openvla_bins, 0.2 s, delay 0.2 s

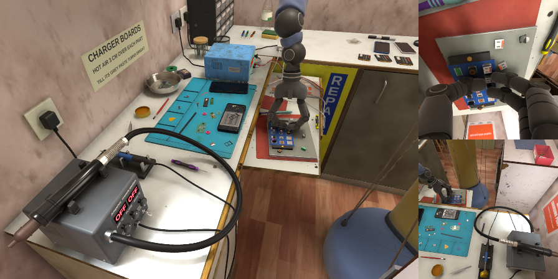R 294 -44 925, 5 92 40, 95 8 -31, 3, tips 0 -15 159, 15 14 161, -15 7 159. Base. Camera 1382, -4 -75 -66

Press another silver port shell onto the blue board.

128 125 126 128 128 128 16 128 125 128 128 130 128 128 131 128 128 128 128
